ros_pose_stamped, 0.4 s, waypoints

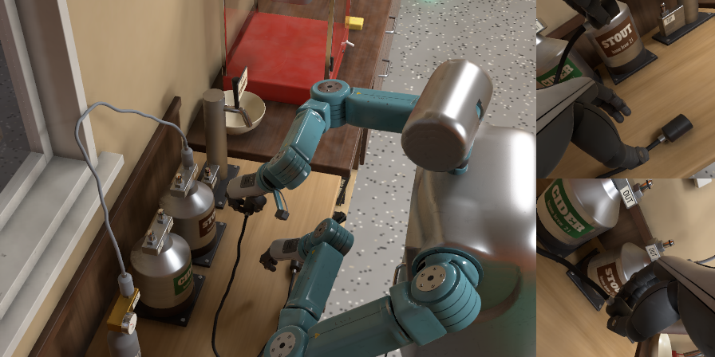R 520 -85 937, 0 -34 -94, 100 0 0, 20, tips 15 26 124, 23 60 125, 4 62 125. L 409 -33 818, 0 -23 -97, -100 1 0, 52, tips 15 -13 124, 21 -81 125, 4 -80 126. Base. Camera 196 1080 2148, 17 -71 -68, -97 -24 1
right_pose: {position: {x: 0.5195, y: -0.0850, z: 0.9369}, orientation: {x: 0.697, y: 0.696, z: -0.121, w: 0.124}}
right_gripper: {position: 0.0200}
right_thumb: {thumb_x: 0.0154, thumb_y: 0.0258, thumb_z: 0.1241}
right_index: {index_x: 0.0230, index_y: 0.0596, index_z: 0.1252}
right_middle: {middle_x: 0.0045, middle_y: 0.0621, middle_z: 0.1246}
left_pose: {position: {x: 0.4094, y: -0.0332, z: 0.8177}, orientation: {x: 0.698, y: -0.706, z: 0.083, w: 0.084}}
left_gripper: {position: 0.0519}
left_thumb: {thumb_x: 0.0152, thumb_y: -0.0134, thumb_z: 0.1243}
left_index: {index_x: 0.0209, index_y: -0.0806, index_z: 0.1253}
left_middle: {middle_x: 0.0040, middle_y: -0.0800, middle_z: 0.1256}
base: {forward: 0.0000, left: 0.0000, turn_left: 0.000}

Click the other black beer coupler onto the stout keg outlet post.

right_pose: {position: {x: 0.5197, y: -0.0847, z: 0.9358}, orientation: {x: 0.697, y: 0.696, z: -0.122, w: 0.123}}
right_gripper: {position: 0.0061}
right_thumb: {thumb_x: 0.0184, thumb_y: 0.0560, thumb_z: 0.1129}
right_index: {index_x: 0.0201, index_y: 0.0395, index_z: 0.1161}
right_middle: {middle_x: 0.0049, middle_y: 0.0522, middle_z: 0.1204}
left_pose: {position: {x: 0.4094, y: -0.0388, z: 0.8166}, orientation: {x: 0.698, y: -0.706, z: 0.084, w: 0.085}}
left_gripper: {position: 0.0529}
left_thumb: {thumb_x: 0.0150, thumb_y: -0.0127, thumb_z: 0.1245}
left_index: {index_x: 0.0218, index_y: -0.0804, index_z: 0.1253}
left_middle: {middle_x: 0.0041, middle_y: -0.0801, middle_z: 0.1257}
base: {forward: 0.0001, left: -0.0001, turn_left: 0.000}
